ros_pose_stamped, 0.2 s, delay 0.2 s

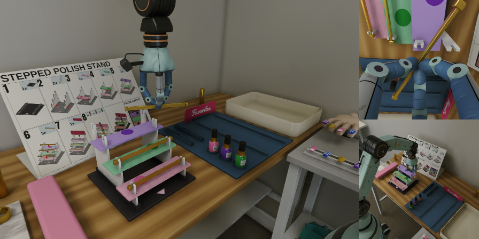R 472 118 188, 0 0 -100, 95 -32 0, 0, tips 0 -10 145, 5 5 144, -5 5 144. Base. Camera -47 385 393, 77 -50 -40, -54 -84 1
pose: {position: {x: 0.4720, y: 0.1178, z: 0.1880}, orientation: {x: 0.812, y: 0.583, z: 0.001, w: 0.002}}
gripper: {position: 0.0000}
thumb: {thumb_x: 0.0000, thumb_y: -0.0098, thumb_z: 0.1455}
index: {index_x: 0.0053, index_y: 0.0047, index_z: 0.1439}
middle: {middle_x: -0.0055, middle_y: 0.0047, middle_z: 0.1438}
base: {forward: 0.0000, left: 0.0000, turn_left: 0.000}

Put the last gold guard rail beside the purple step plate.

pose: {position: {x: 0.4454, y: 0.2026, z: 0.1762}, orientation: {x: 0.668, y: 0.744, z: -0.001, w: -0.003}}
gripper: {position: 0.0103}
thumb: {thumb_x: 0.0000, thumb_y: 0.0081, thumb_z: 0.1347}
index: {index_x: -0.0138, index_y: -0.0082, index_z: 0.1286}
middle: {middle_x: 0.0136, middle_y: -0.0082, middle_z: 0.1285}
